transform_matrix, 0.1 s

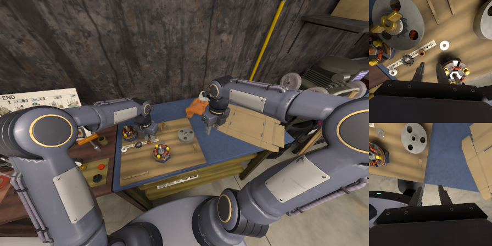R 376 -246 204, -1 0 -100, 27 -96 0, 40. L 489 51 93, 0 0 -100, -56 -83 0, 30. Base. Camera 48 -22 666, 65 -18 -74, -27 -96 0
right matrix: 0.963 0.269 -0.006 0.376 0.269 -0.963 -0.001 -0.246 -0.006 0.000 -1.000 0.204; gripper: 0.040
left matrix: 0.830 -0.558 -0.004 0.489 -0.558 -0.830 0.003 0.051 -0.005 0.000 -1.000 0.093; gripper: 0.030
base: 0.000 0.000 0.000

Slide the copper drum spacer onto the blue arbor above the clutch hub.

right matrix: 0.963 0.269 -0.006 0.376 0.269 -0.963 -0.002 -0.246 -0.006 0.000 -1.000 0.204
left matrix: 0.862 -0.506 -0.005 0.514 -0.506 -0.862 0.003 0.066 -0.006 0.000 -1.000 0.066; gripper: 0.034
